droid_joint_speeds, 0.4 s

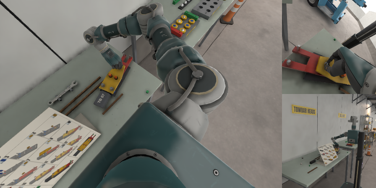R joints 75 41 -98 71 -79 104 26, 482 -266 63, -2 0 -100, -100 -8 2, 2, tips 16 36 124, 16 61 125, 7 45 63, -11 43 56, -22 42 51. Torso joints 795. Base. Head -49 69. Camera 92 -46 640, 23 -27 -93, -76 -65 0

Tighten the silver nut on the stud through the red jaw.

[-0.02, 0.02, 0.04, -0.03, 0.07, -0.03, 0.13, 1.00, 0.000, 0.000, 0.000, 0.000, 0.000, 0.000, 0.000, 0.000, 0.000, 0.000, 0.000, 0.000, 0.000, 0.000, 0.000, 0.000, 0.000, 0.000, 0.000, 0.00, 0.00]
